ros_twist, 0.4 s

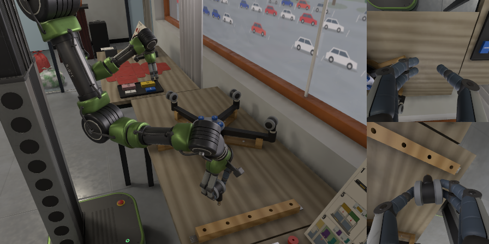R 453 -508 131, -2 1 -100, -88 -47 2, 41, tips 0 -29 144, 12 30 147, -12 30 147. L 448 299 222, 11 4 -99, 10 99 6, 36, tips 0 27 145, 12 -26 146, -12 -27 147. Base. Camera 172 -1077 740, 26 82 -50, 95 -32 -3

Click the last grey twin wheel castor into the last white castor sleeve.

right_twist: {linear: {x: -0.022, y: 0.077, z: 0.010}, angular: {x: 0.00, y: 0.01, z: 0.16}}
right_gripper: {position: 0.027}
right_thumb: {thumb_x: 0.000, thumb_y: 0.000, thumb_z: 0.000}
right_index: {index_x: 0.000, index_y: 0.000, index_z: 0.000}
right_middle: {middle_x: 0.000, middle_y: 0.000, middle_z: 0.000}
left_twist: {linear: {x: 0.000, y: 0.000, z: 0.000}, angular: {x: 0.00, y: 0.00, z: 0.00}}
left_gripper: {position: 0.036}
left_thumb: {thumb_x: 0.000, thumb_y: 0.000, thumb_z: 0.000}
left_index: {index_x: 0.000, index_y: 0.000, index_z: 0.000}
left_middle: {middle_x: 0.000, middle_y: 0.000, middle_z: 0.000}
cmd_vel: {linear: {x: 0.000, y: 0.000}, angular: {z: 0.000}}
